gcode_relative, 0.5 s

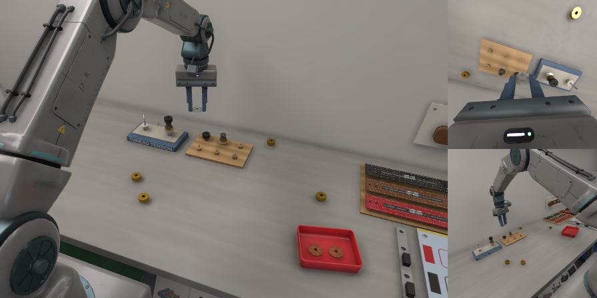R 696 16 982, -1 -1 -100, -38 92 0, 29. Base. Camera -73 -326 1435, 77 26 -58, 33 -94 3

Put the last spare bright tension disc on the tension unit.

G91 G1 X9.0 Y118.8 Z2.1 A0.0 B0.0 C0.0 S23.1
